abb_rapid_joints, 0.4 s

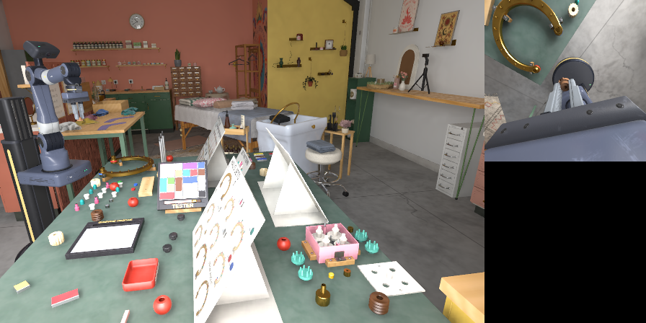R joints 20 8 72 0 99 -3, 397 -124 311, -1 -1 -100, -29 -96 1, 17. Torso joints 411. Base. Camera 1538 -1401 547, -22 92 -31, 97 23 -3
MoveAbsJ [19.9,8.4,72.5,-0.5,99.3,-2.8], vmax, fine, tool0;
g_MoveTo 16.7;
Set_torso [411.2];
Set_base [0.0,0.0,0.0];

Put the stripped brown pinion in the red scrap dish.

MoveAbsJ [19.9,8.4,72.5,-0.4,99.3,-2.8], vmax, fine, tool0;
g_MoveTo 0.0;
Set_base [9.1,-62.3,7.7];
